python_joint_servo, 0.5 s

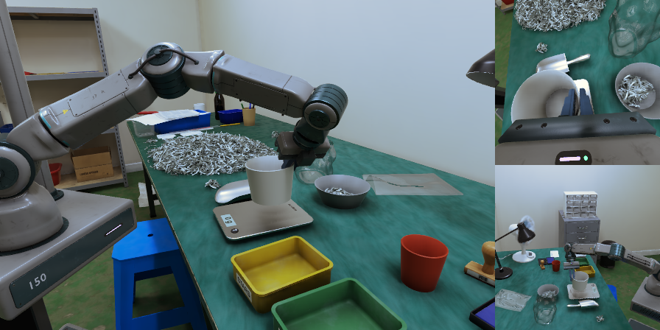R joints -46 61 -53 66 -105 -103 51, 565 343 129, -44 49 -75, 80 59 -9, 8. Torso joints 416. Camera 736 -375 389, -35 88 -32, 93 35 -4
arm.servo_j([-0.807, 1.060, -0.922, 1.156, -1.835, -1.804, 0.898])
arm.gripper.move(0.008)
torso.move(0.416)

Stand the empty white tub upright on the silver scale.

arm.servo_j([-0.786, 1.081, -0.838, 1.205, -1.876, -1.727, 0.847])
arm.gripper.move(0.000)
